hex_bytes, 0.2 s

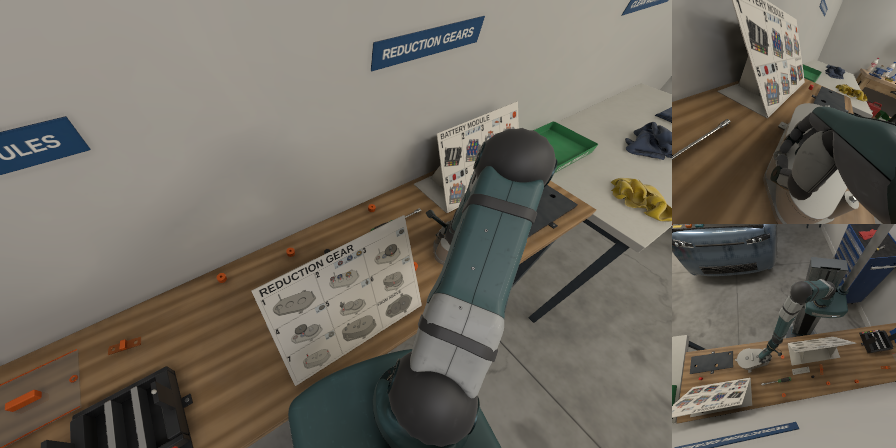R 352 780 625, -23 91 35, 80 -3 59, 0, tips 17 35 107, 19 55 109, 7 45 64. Base. Head -17 50. Camera 853, 0 76 64, 100 0 0

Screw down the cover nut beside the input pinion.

800800800800800800FE77DB7678737DF88E8768008007F4800800800800800
